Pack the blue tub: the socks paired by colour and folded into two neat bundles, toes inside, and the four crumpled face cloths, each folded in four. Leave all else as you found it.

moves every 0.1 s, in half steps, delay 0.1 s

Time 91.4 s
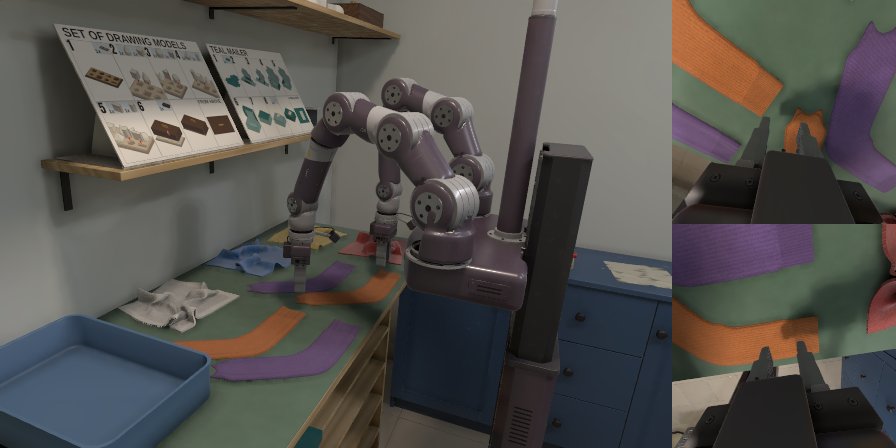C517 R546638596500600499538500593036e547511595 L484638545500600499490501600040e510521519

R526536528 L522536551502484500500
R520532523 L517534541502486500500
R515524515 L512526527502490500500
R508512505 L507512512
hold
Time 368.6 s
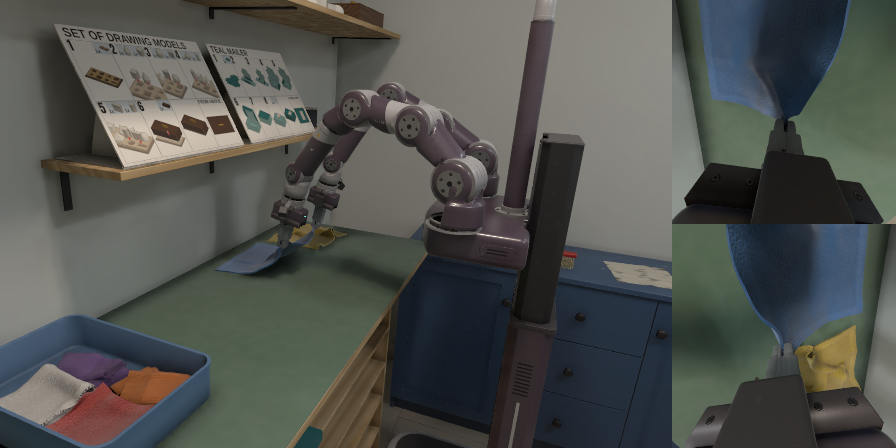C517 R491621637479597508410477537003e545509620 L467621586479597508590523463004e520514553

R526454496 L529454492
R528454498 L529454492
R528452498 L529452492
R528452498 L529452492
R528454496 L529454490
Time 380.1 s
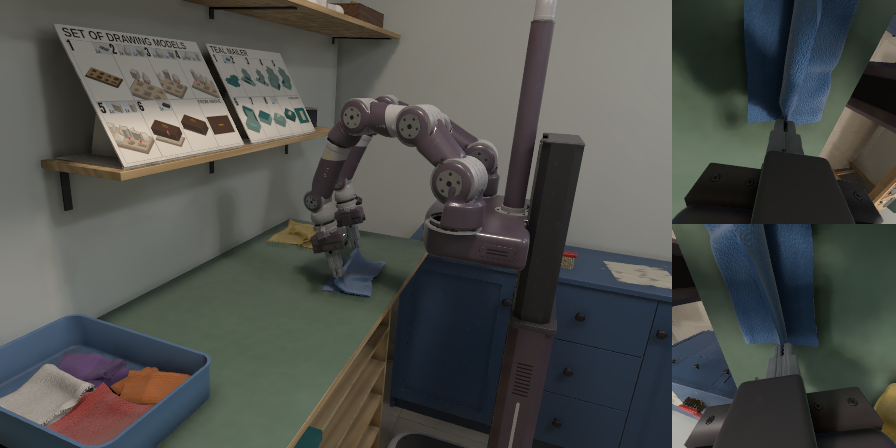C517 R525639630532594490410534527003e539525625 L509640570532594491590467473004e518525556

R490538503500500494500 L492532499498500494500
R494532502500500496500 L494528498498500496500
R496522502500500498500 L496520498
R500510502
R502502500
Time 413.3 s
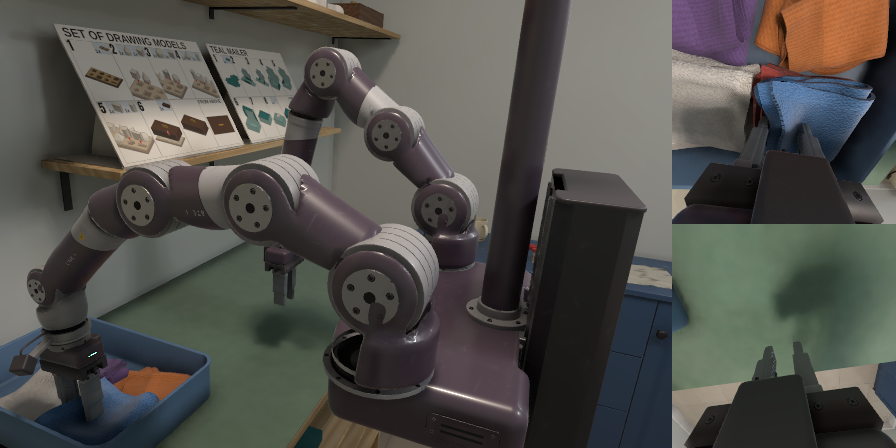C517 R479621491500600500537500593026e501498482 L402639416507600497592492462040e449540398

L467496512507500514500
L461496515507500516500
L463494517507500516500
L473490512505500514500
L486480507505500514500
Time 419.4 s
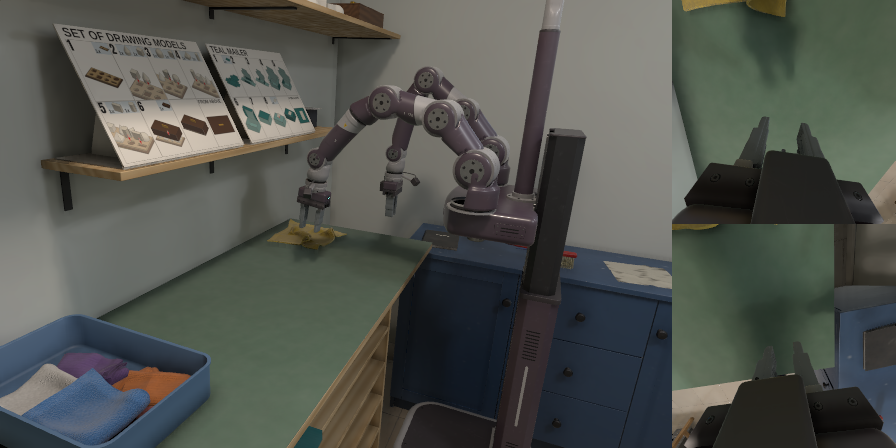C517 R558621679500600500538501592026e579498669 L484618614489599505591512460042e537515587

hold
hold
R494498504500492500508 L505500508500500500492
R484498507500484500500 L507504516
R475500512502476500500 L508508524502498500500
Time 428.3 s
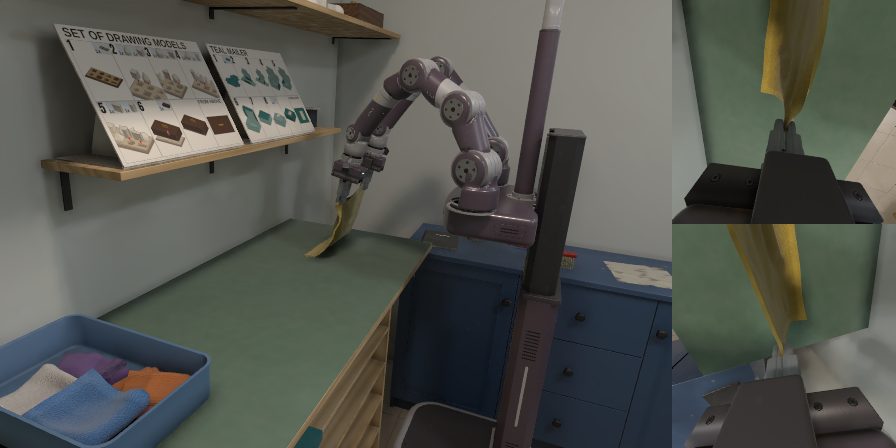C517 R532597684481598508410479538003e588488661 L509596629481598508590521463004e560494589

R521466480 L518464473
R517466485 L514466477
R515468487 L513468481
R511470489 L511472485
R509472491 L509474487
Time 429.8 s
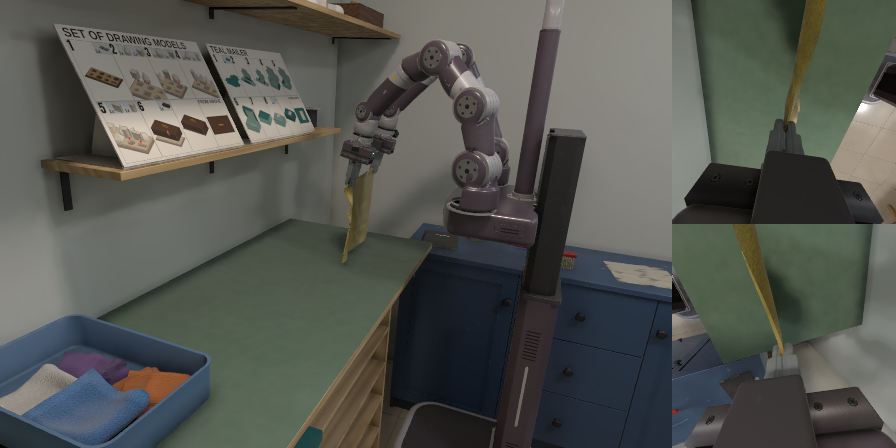C517 R538581678481598508410480538003e599480656 L515581621481598508591520463004e569485580

hold
hold
hold
hold
hold
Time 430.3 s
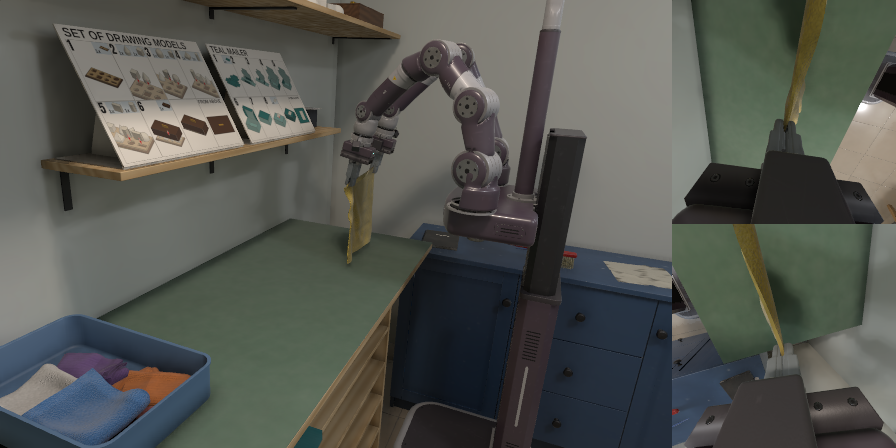C517 R538581678481598508410480538003e599480656 L515581621481598508591520463004e569485580

hold
hold
hold
hold
hold
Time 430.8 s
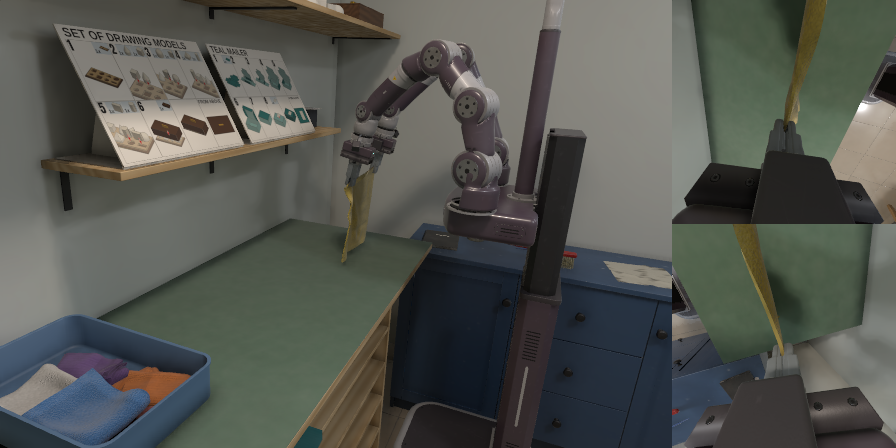C517 R538581677481598508410480538003e599480656 L515581621481598508591520463004e569485580

hold
hold
hold
hold
hold
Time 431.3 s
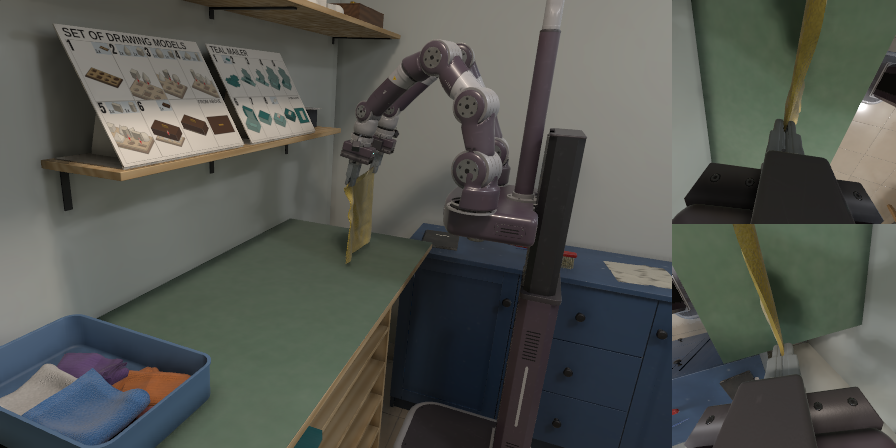C517 R538581677481598508410480538003e599480656 L515581621481598508591520463004e569485580

hold
hold
hold
hold
hold
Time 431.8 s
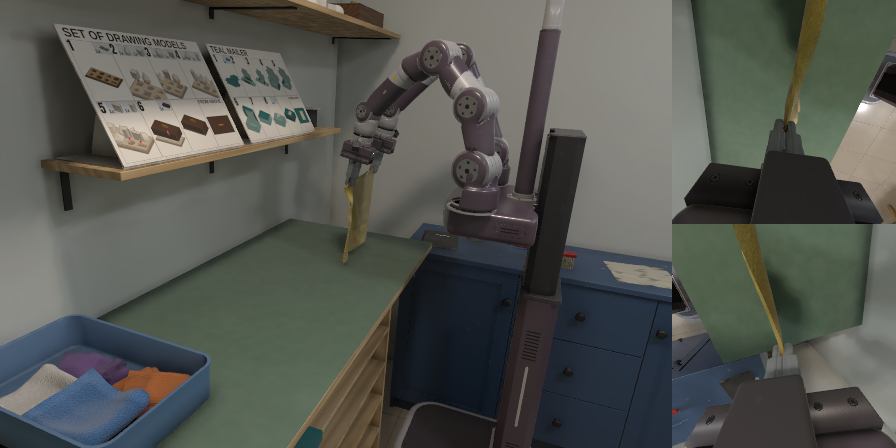C517 R538581677481598508410480538003e599480656 L515581621481598508591520463004e569485580

hold
hold
hold
hold
hold
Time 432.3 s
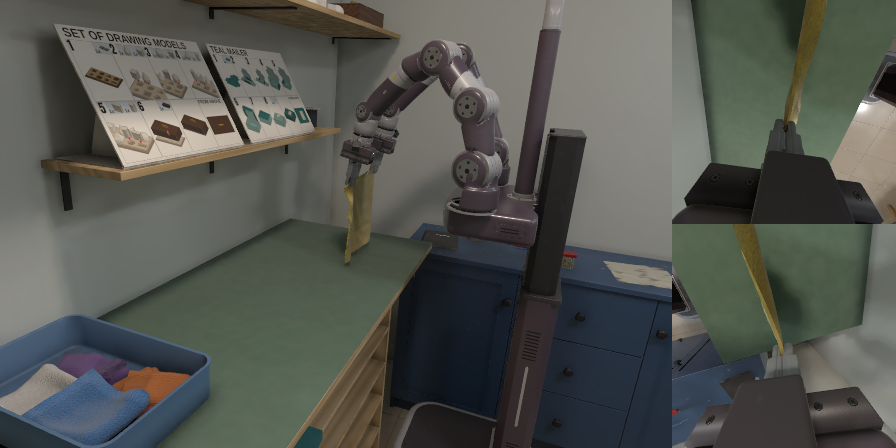C517 R538581677481598508410480538003e599480656 L515581621481598508591520463004e569485580

hold
R502500500 L502500498
R508506497 L510506495502500498500
R516512493500500500500 L518512493504502496500
R525520488498500498500 L525520490504502494500
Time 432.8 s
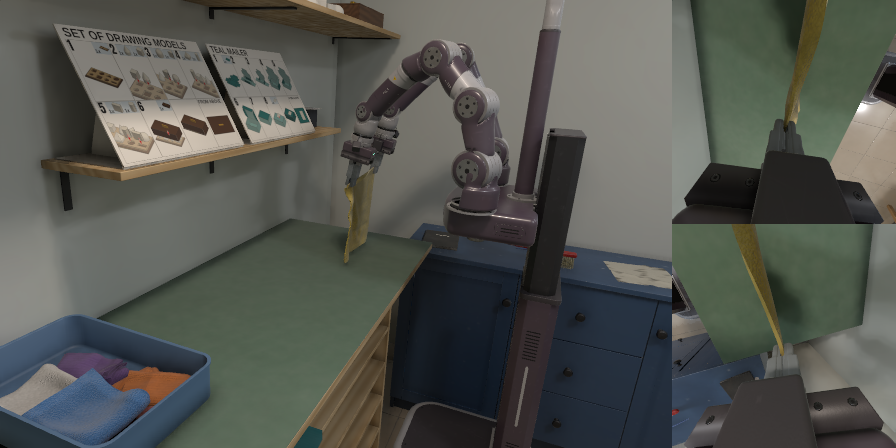C517 R539582677481598508410480538003e600480655 L516582621482598509591520463004e569485579

R531528486496500496500 L531526488504500494500
R533530486498498496500 L535530487504500494500
R533530486498498496500 L535532487500500496500
R533530486498500496500 L535532485498500496500
R535532485500500494500 L535530485498502496500
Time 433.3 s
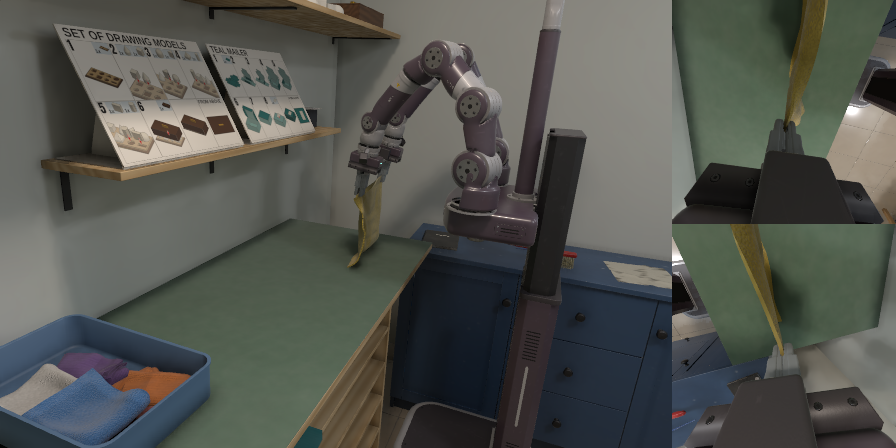C517 R547590673484599505409484538003e599481656 L525590618487599510592516463004e570486579

R535532485500500494500 L533530486498502496500
R533530486498500496500 L533530486498500496500
R533530486498500496500 L533530486498500496500
R533530486500500496500 L533530486498500496500
R533532486500500496500 L533532486496500496500
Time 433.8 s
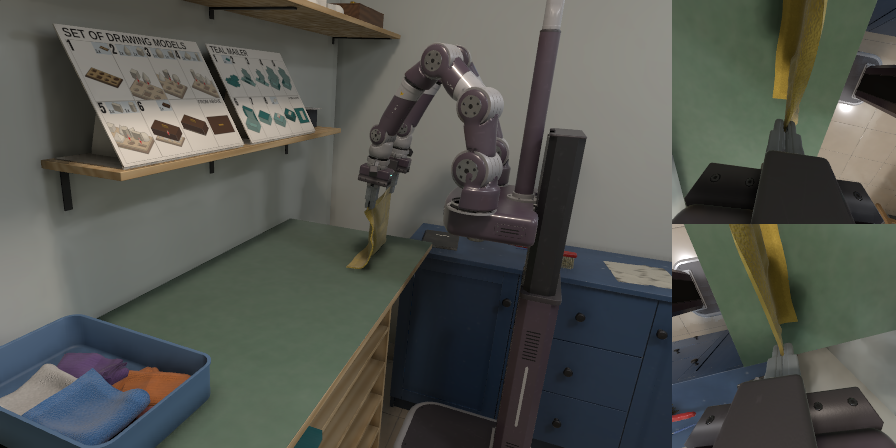C517 R556599670488599504408488538003e596483656 L533599614491599508592512462004e570487581

R533532486498500494500 L533532484496500496500e493508517
R533532486498500494500 L533530486498500496500e493508515
R533532486498500496500 L533530486498500494500e495512514
R533532486498500496500 L533532486e493514515
R533530486500500494500e488520501 L533532486498500496500e495506508
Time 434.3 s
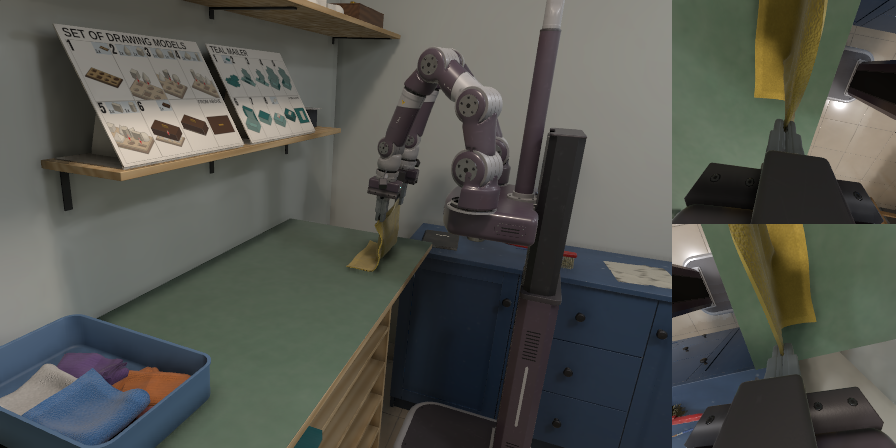C517 R564609666492600502408492538003e591486658 L542608611495600505592507462004e568490585

R533532486500500494500 L533532486496500496500e493516519
R529532488498500496500 L531530486496500496500
R525526490498500496500 L525524488498500496500
R520518493 L519518491
R512508495 L510508495
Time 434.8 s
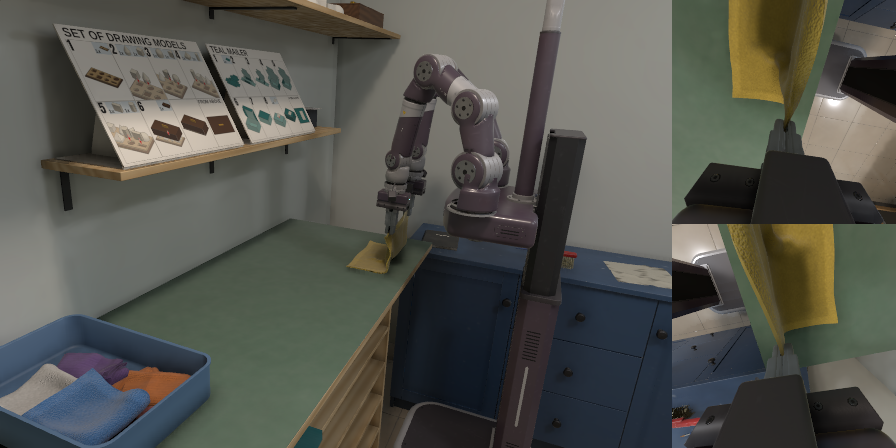C517 R572617663497600501408497539003e586491658 L549617608498600502593503462004e567494589

hold
R502498498
hold
R502498500500500498500
hold
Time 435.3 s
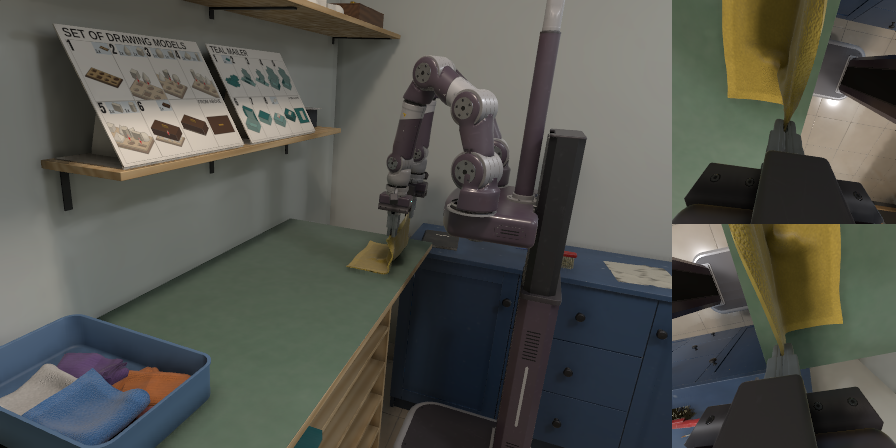C517 R573618663497600501408497539003e586492658 L550617607498600502592503462004e567494589

L502500500
L502500500498500498500
R502498498
hold
hold
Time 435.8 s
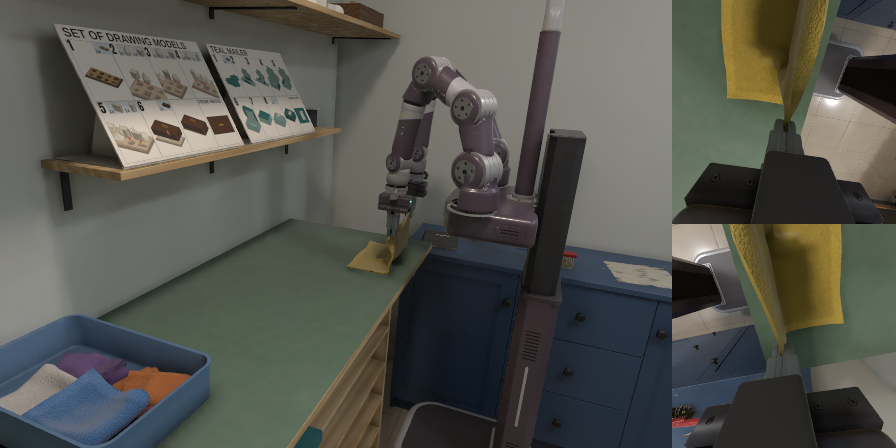C517 R573617663498600501408498539003e586492658 L550618608499600502593502462004e566495589

R494500502500498498500 L496502502500500498500
R486504507498498494500 L488504507498500494500
R479508512495500490500 L481508509495500490500
R471510516495500486500 L473512512493500488500
R469512516495498486500 L471514514493500488500
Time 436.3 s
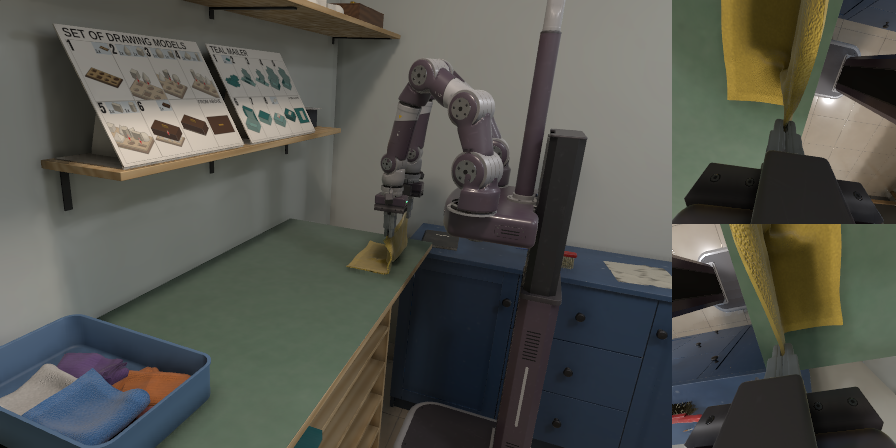C517 R569619665503600498408504538003e582495661 L546619609504600499592496462004e561498592

R469514514495498488500 L473516512495498488500
R471516512497500488500 L475518510495498490500
R473518512497500490500 L473518512495500490500
R473520514497498492500 L473520512495500490500
R473522514495498490500 L475522510497498490500
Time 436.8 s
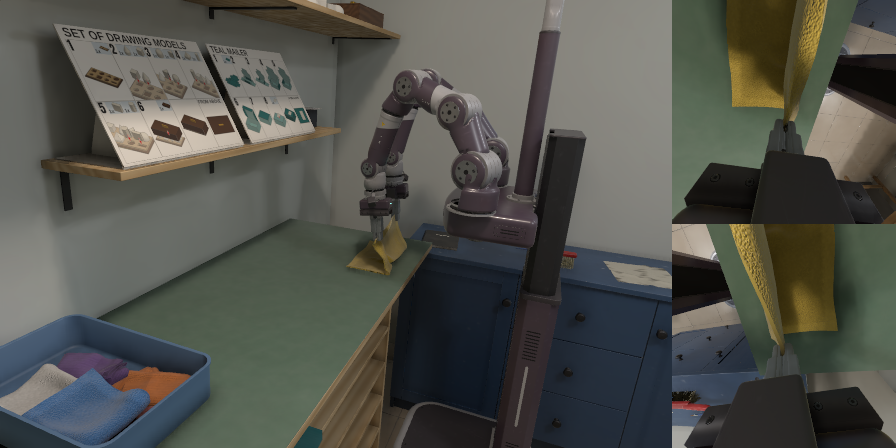C517 R560624669515599494408516537003e574503664 L538624613515599494592484463004e552507596

R475524512495500490500 L475522510497498492500
R475524510497500492500 L477524510497500492500
R477526510497498492500 L479526510497500490500
R479528510497498490500 L480528507495498490500
R481530509497498490500 L482530507495498492500
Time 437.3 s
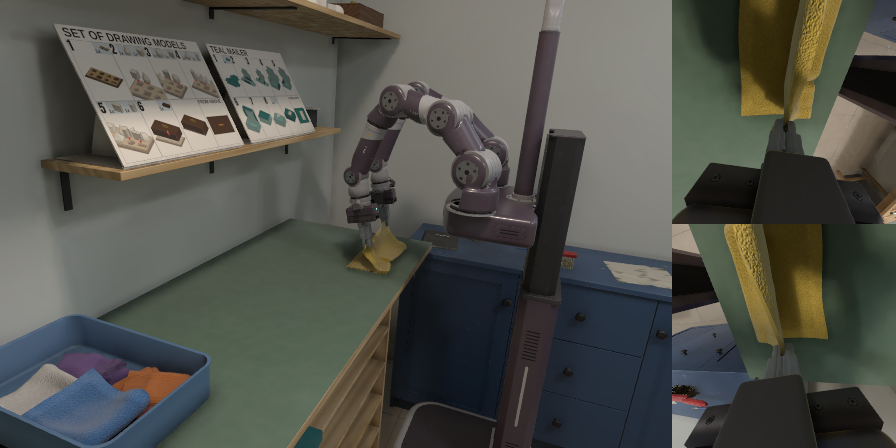C517 R553631672524597491410526535003e567515667 L531632616524597491590474465004e544517599

R481532509497498492500 L482530507497498492500
R484532507497500492500 L486532505497498492500
R486534507497500492500 L488532505498498494500
R488536507498500494500 L490534505498500494500
R492536505498500496500 L492534503498500494500
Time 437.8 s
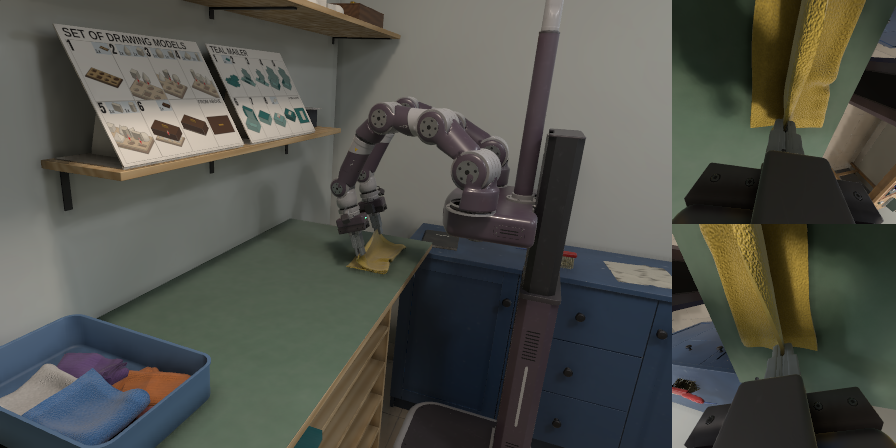C517 R547641675532594488412534533003e561528670 L527641618532594488588466467004e538530602

R496530502498500496500 L494528500500500496500
R498520500 L498520500500500496500
R500510500 L500510500
hold
hold
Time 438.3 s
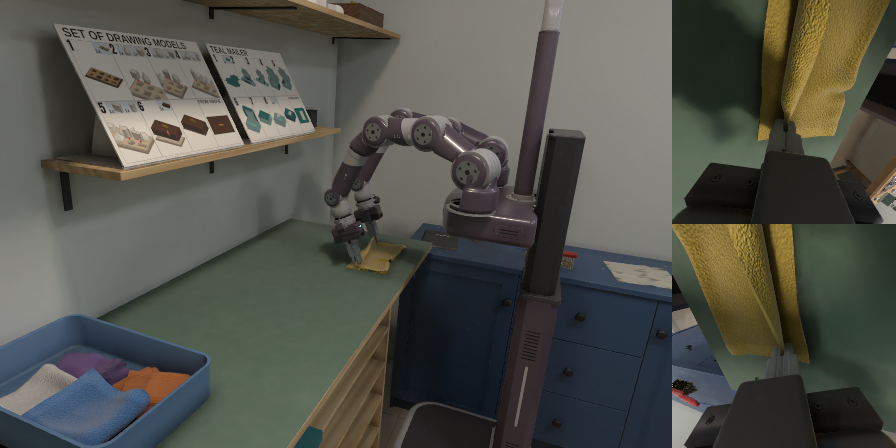C517 R546647675534593487413537533003e560534671 L525647619535593487587462468004e536536603

hold
R502496500500500500523 L502498498500500502522
R500494500 L500496498
R496492500502500502500 L498494500500500504500
R492494503504500506500 L494492502502500506500
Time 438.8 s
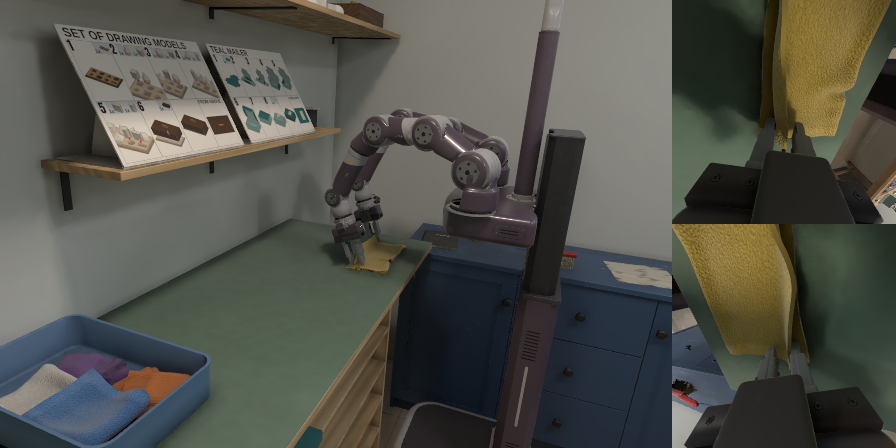C517 R546646676534593487413537533026e560533671 L525646619534593487587464467026e537535603

R486496505505500512500 L486496505505500512500
R476498508505500516500 L476498508505500516500
R469498512505500518500 L467498512507500518500
R463498515507500520500 L463498515507500518500
R465494513507500520500 L465496513507498520500
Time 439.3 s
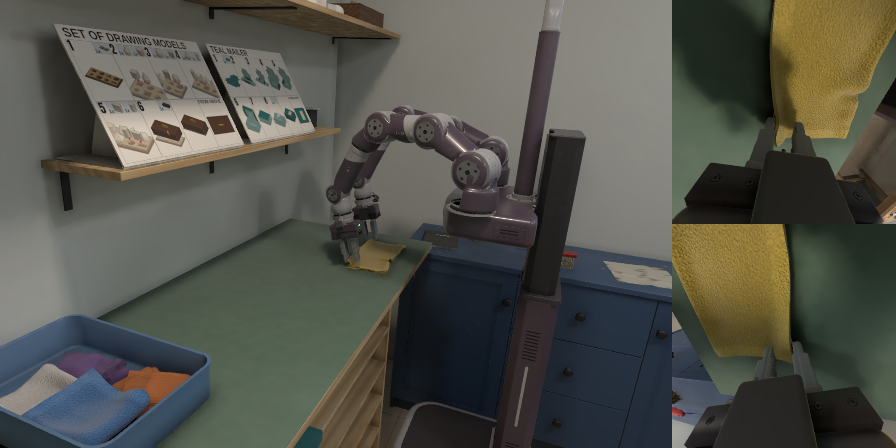C517 R539646678522597491409524534026e561531670 L519646622522597492591477466026e537533602

R473488510507502518500 L469488508507498520500
R484466507507508516500 L478468500505494516500
R494446502505512514500 L487450489503488514500
R502454500505520510500 L493450480503480510500
R508472499502528504500 L494460474500472506500
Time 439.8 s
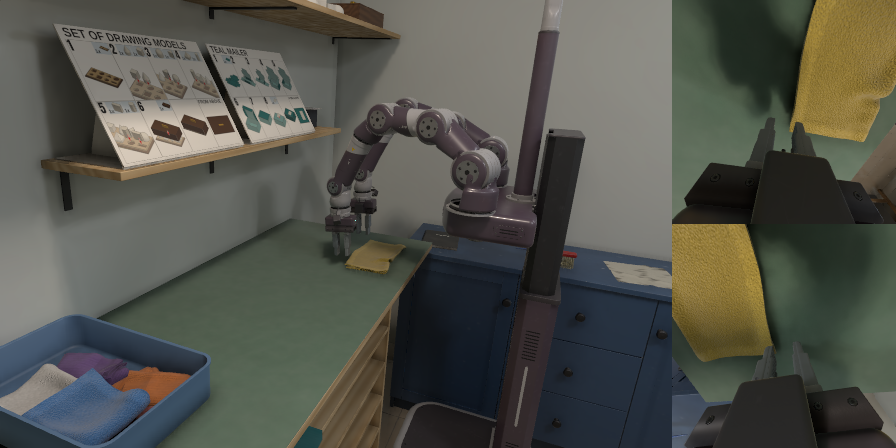C517 R534638681507600497409508542026e564521669 L512638622507600498596492472026e540522598

R510482497500534500500 L495470464500468504500
R512486497500536500500 L495474456500466504500
R518488495500536500500 L496474450498466502500
R522488492500536502500 L500474444498466502500
R525490490500534500500 L502478440498466504500
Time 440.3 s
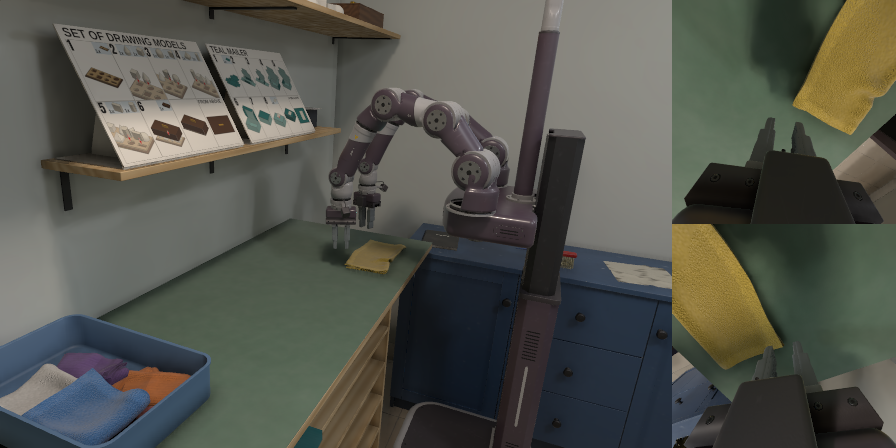C517 R537634680504600496428506569026e567516670 L510630611504600500600496503026e541514590

R525492490500534500500 L502480438498466504500
R523494490500536500500 L500482440500468502500
R525496490500536500500 L500486440500468502500
R524496492500534500500 L500488444498466502500
R522496492500534500500 L502488448498466502500
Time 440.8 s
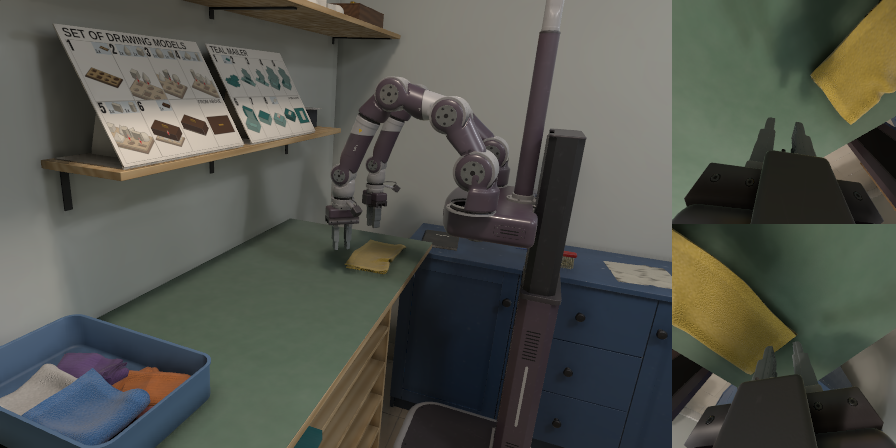C517 R544633677503600495455506589026e570512669 L510626594501600501594499535026e541507579

R520498493498536500500 L502488450498466502500
R520502493498536500500 L502490450498468500500
R520506493498534500500 L503490452500468500500
R520508493498534500500 L503490454500466500500
R519508491496536500500 L503490454498466500500
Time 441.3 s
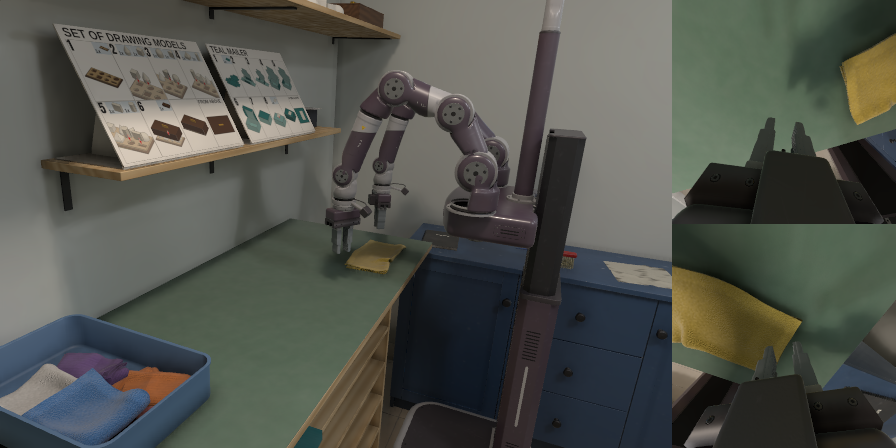C517 R548634676500600493487507599026e571511670 L510623580500600501578500563026e542504571

R519510491496536500500 L505492454498468500500
R520514493498534500500 L505492456500468500500
R520516493498534500500 L505494456500468500500
R519516491498536500500 L505496456498468500500
R519518491498534500500 L505496458498468500500
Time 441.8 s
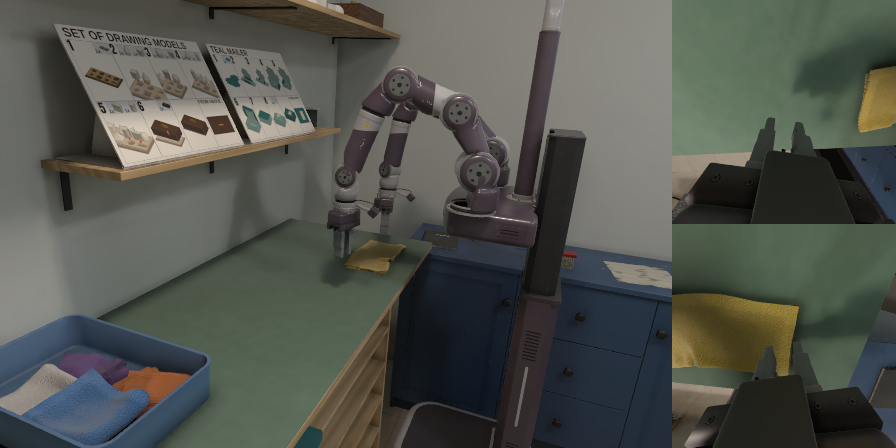C517 R553638673498600491521509597026e571513671 L511622568500600501554500584026e543502563

R516516493498528500500 L506496466500474500500
R512510495498520500500 L506496475500482500500
R506504498498510502500 L505498488498490500500
R504500500
R502498502500500500500
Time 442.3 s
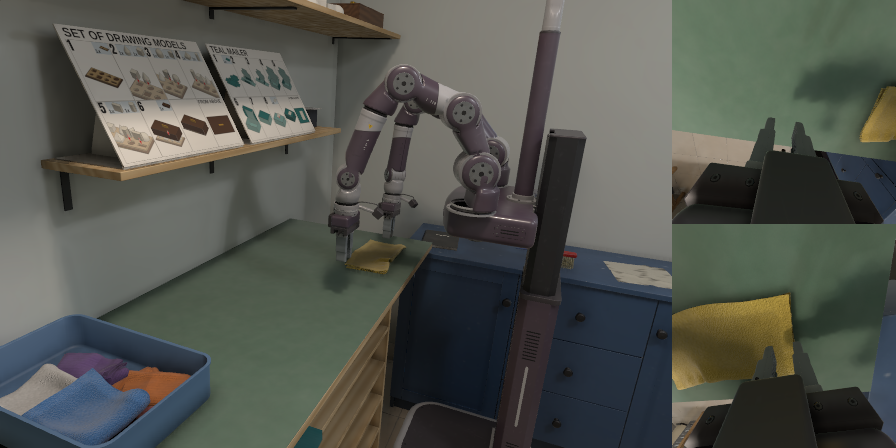C517 R556641672496599490540511591026e573516671 L511621561500600500538500593026e543502559

hold
hold
R502506498500500500522
R502512498
R500518498
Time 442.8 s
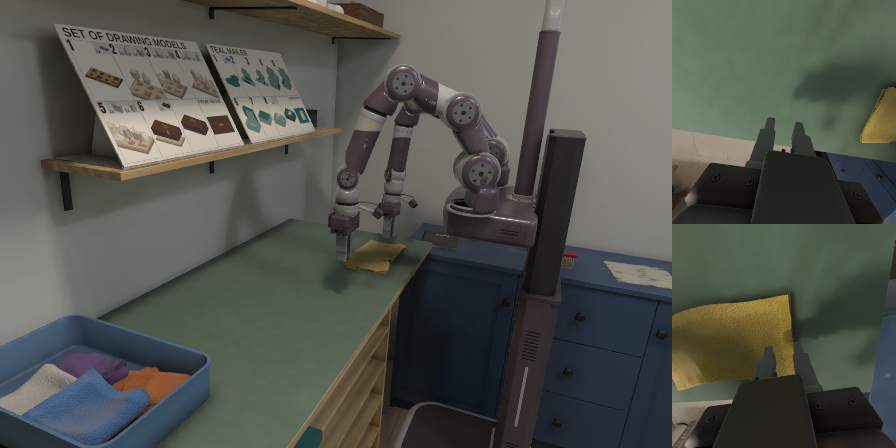C517 R556642672496599490540510591048e572517671 L511621561500600500538500592026e543502560

R500524498498502502500
R500528498
R500524500
R500520500
R500514500
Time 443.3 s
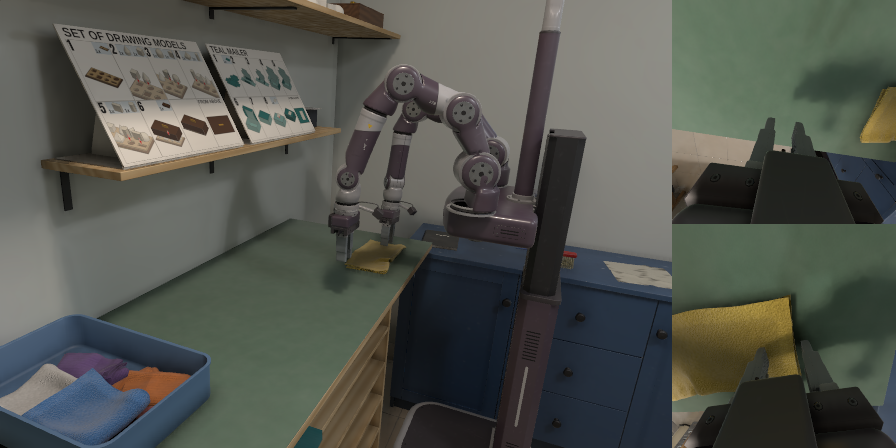C517 R555649672495599490541511591048e571524672 L512621561500600500538500592026e543502560

R502506498
R502502498500502500500
hold
hold
R502502498500500500495
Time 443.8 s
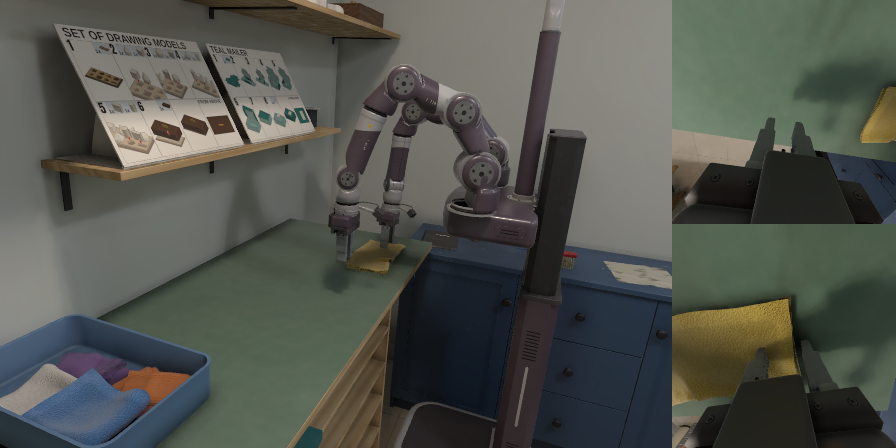C517 R555650671495599490541511590048e571525672 L512621561500600500538500592026e543502560

hold
R500502496500500500495
R500502496
R500502496498500502495
R500502494
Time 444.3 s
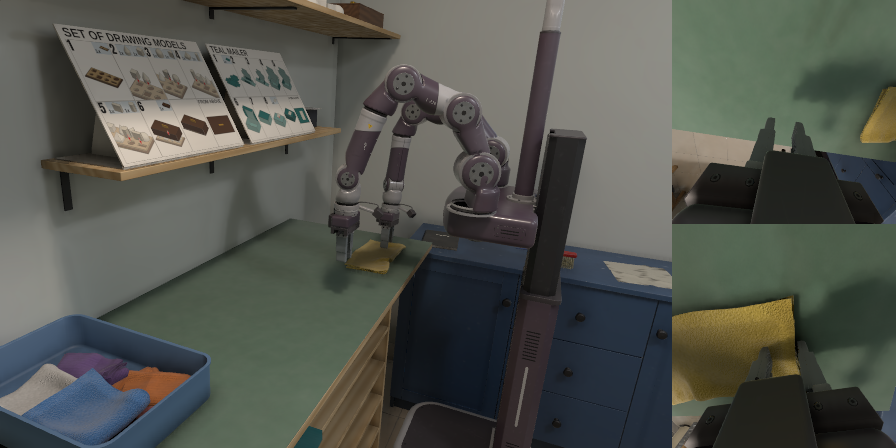C517 R555650671495599489541512590034e571525671 L512621561500600500538500592026e543502560

R500500494500500500495
R499502492
R500502494500500500495
R500502494
R500502494500500500495
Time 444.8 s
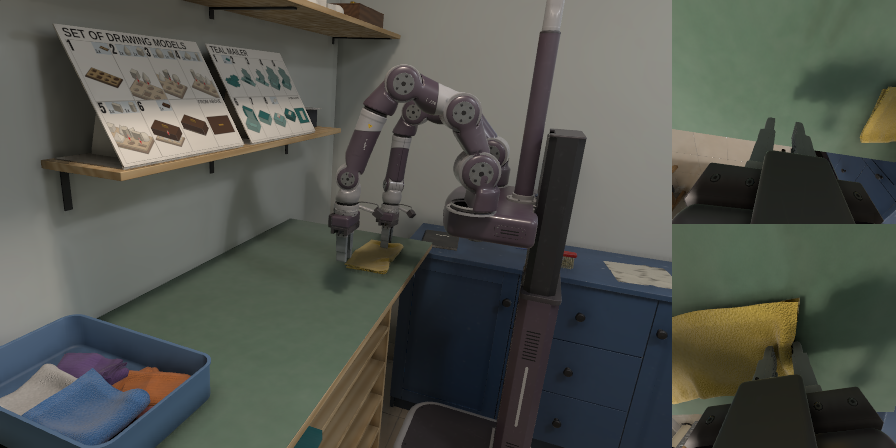C517 R554650669495599488541513590024e571525670 L511621561500600500538500592026e543502560

R500502494
R500502494498500500495
R499502492
R500502494500500500495
R500502494
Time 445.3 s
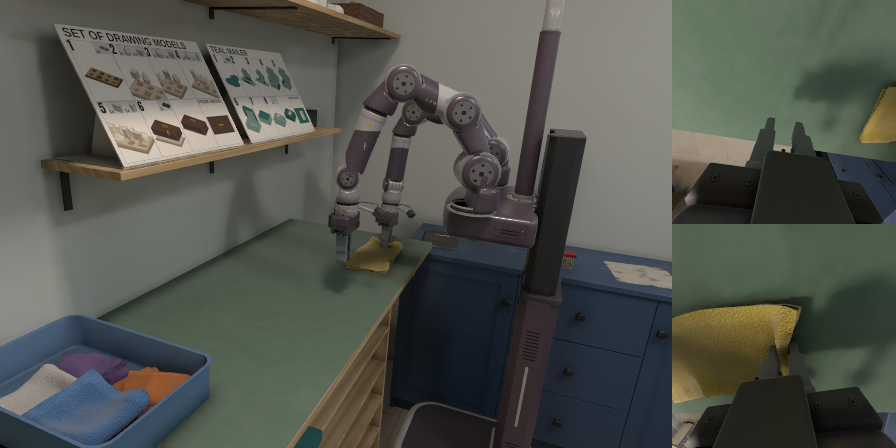C517 R554650668495599488541514590014e571525669 L512621561500600500538500592026e543502560

R500502494
R500502494498500500500
R500502494498500500495
R502502496
hold
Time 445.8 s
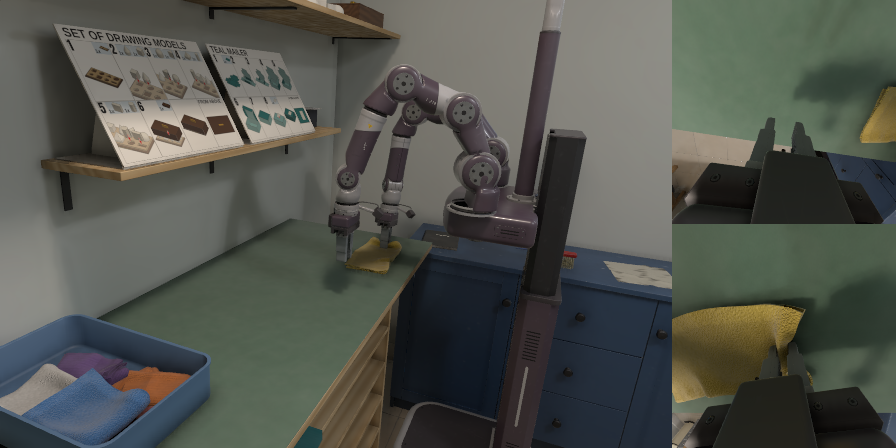C517 R553650667494599487541514590014e571525669 L512621561500600500538500592026e543502560

hold
R502492496502500500492
R499480492506500498500
R497466488510500495495
R495458484510498495500
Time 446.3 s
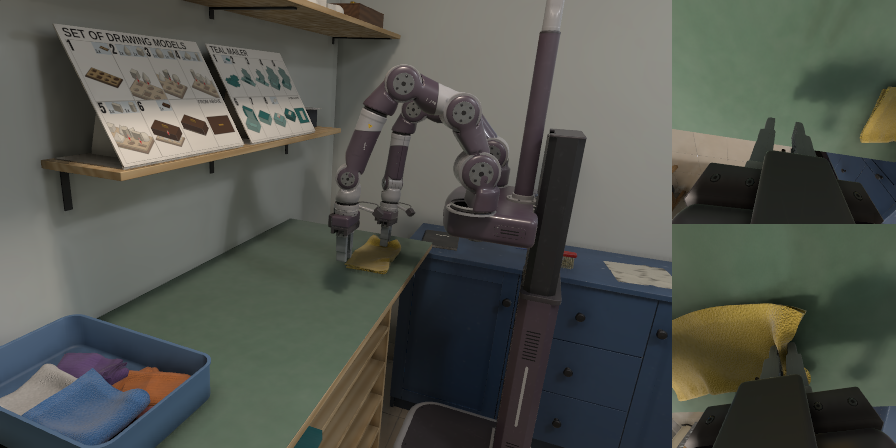C517 R553645666496600492541509591012e569520666 L511621561500600500538500592026e543502560

R495460484510498495500
R497466484508500495500
R499470484508500497500
R497466480510498495500
R494460474512498493500
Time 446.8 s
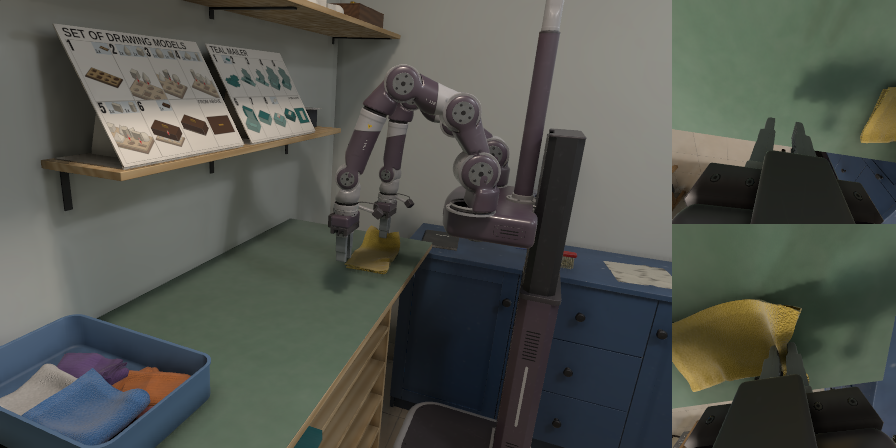C517 R551636661500600500540500592012e566510658 L511621561500600500538500592026e543501560

R492460472514498495500
R490462471514498495500
R490466469514498495500
R490468467514498495500
R487472463512498493500
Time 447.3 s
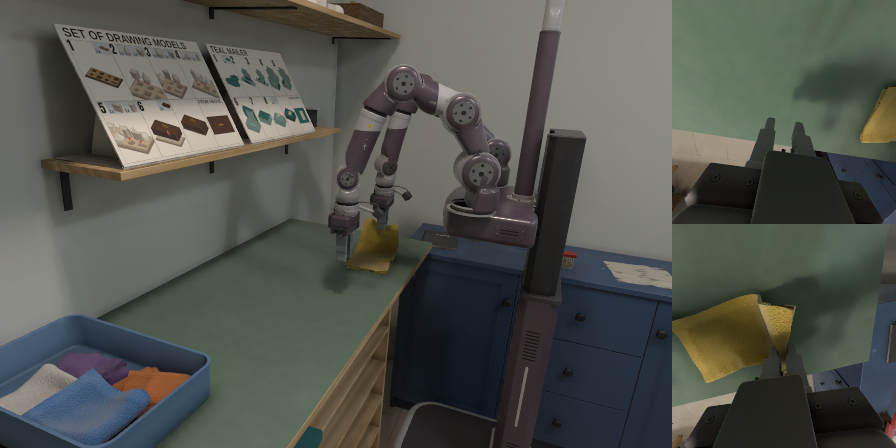C517 R548626653505599514537486592012e570504645 L511621561500600500538500592026e543502560

R485474459512498493500
R487478457514498495500
R489482457514498495500
R487492459512498495500
R487504461512498495500
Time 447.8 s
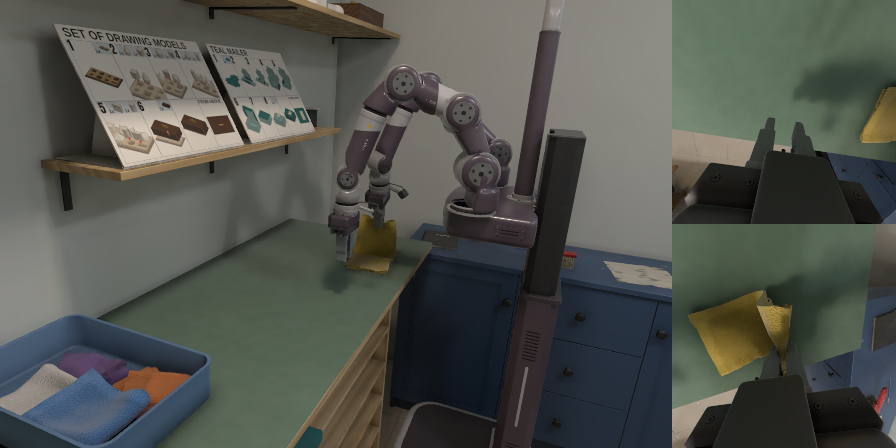C517 R543621641510596526534472590011e570504632 L511621561500600500538500592026e543502560

R487516463512498495500
R487524463510498497500
R489530463510498497500
R489534463510498497500
R489534465510498497500
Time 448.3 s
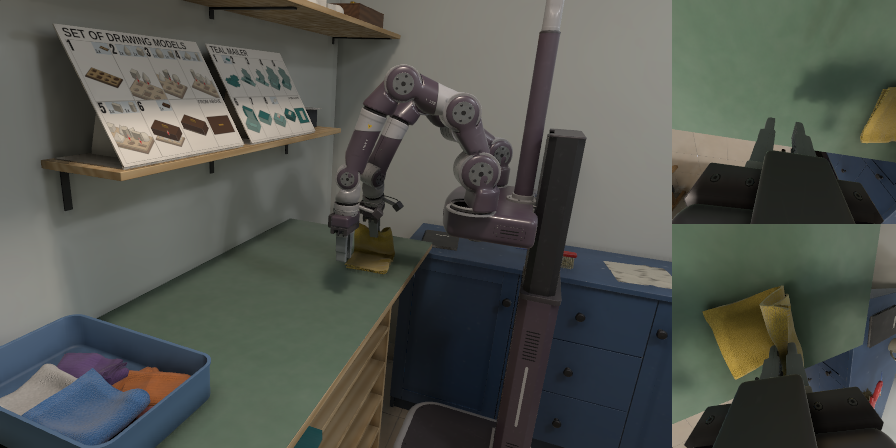C517 R539628631514592537531461586011e566515621 L511621561500600500538500592026e543501560

R490534469506498498500
R492534469504498500500
R492536471
R492538472
R492540474
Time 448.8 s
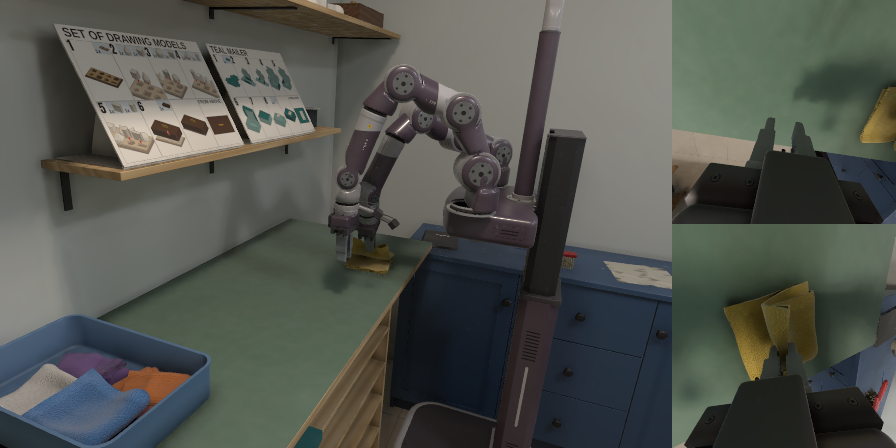C517 R536638622515590541530456585011e563528613 L511621561500600500538500592026e543501560

R494534478500498500500
R497526486
R500514494
hold
R504498500
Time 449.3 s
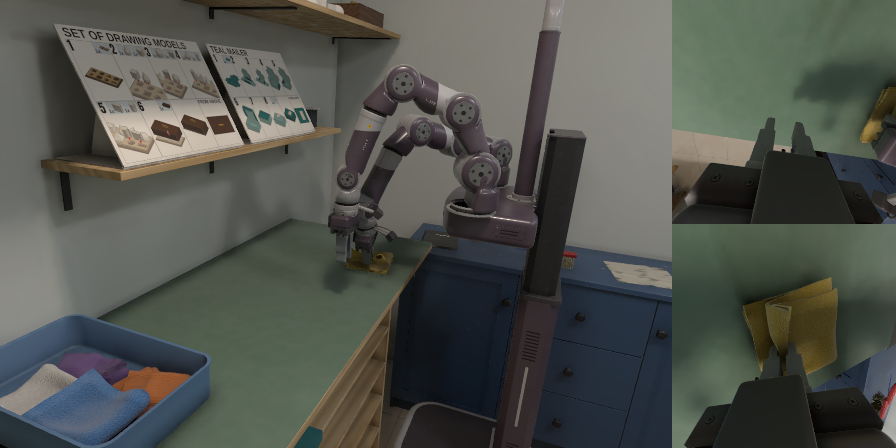C517 R535644619514590541529456585011e562535611 L511621561500600500538500592026e543501560

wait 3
R502498502
hold
R502498502
R502498502
hold
hold
R502498500498500502514 L502498500500500500540
R502496500496500502500
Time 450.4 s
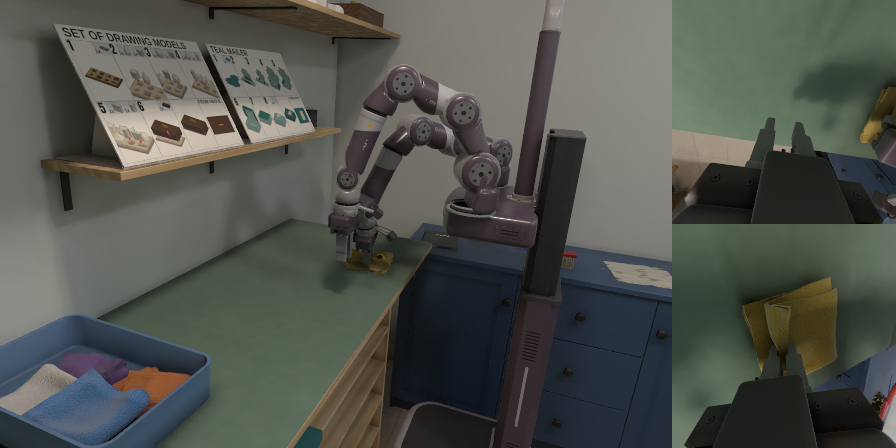C517 R535644619514590541529456585011e562534611 L511621561500600500538500592026e543502560

R500496496492500503500
R497496492488500505500
R497496484482500507500
R496498476474500508500
R492500469471500508500
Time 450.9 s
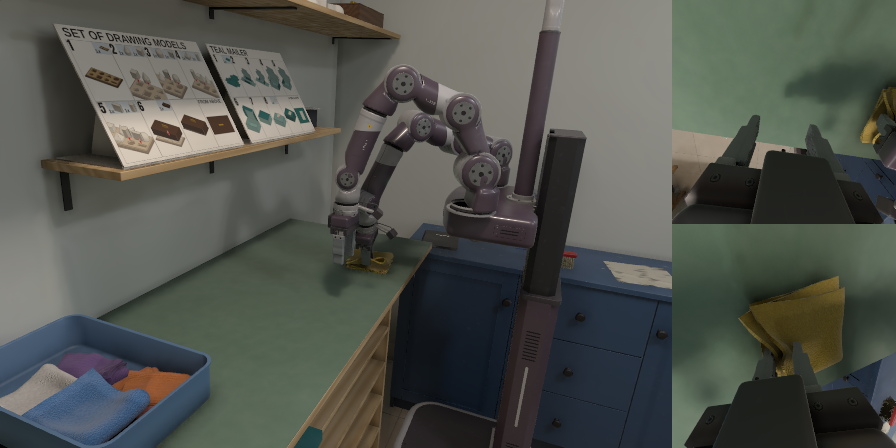C517 R534643615510595530531468590025e562530613 L511621561500600500538500592066e543502560

R487502465471500510500
R487502461475500510500
R487498463478502508500
R494484476482502507500
R502468496486502505500
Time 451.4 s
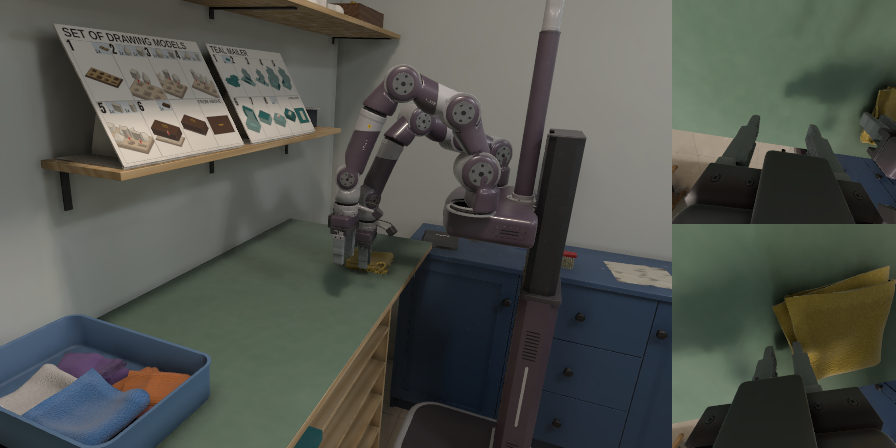C517 R530644606502600507533492594025e563526615 L511621561500600500538500592066e543502559

R507454512488504503500 L504498504
R510446521492504503500
R515448539 L507498510502500500500
R522456555 L509500517502498500500
R527462570500502498500 L512502527
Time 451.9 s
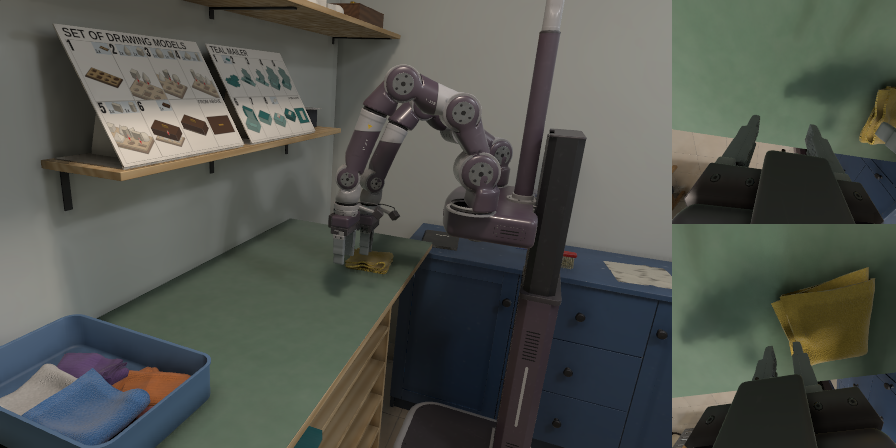C517 R533631612499600500535500594025e567512624 L512622562500600501538499593066e543502561

R530468582 L514502533502498500500
R532474586 L517502537
R532480584502502500500 L519504541504498500500
R532484582 L524508548504498498500
R532486582 L526510556504498498500
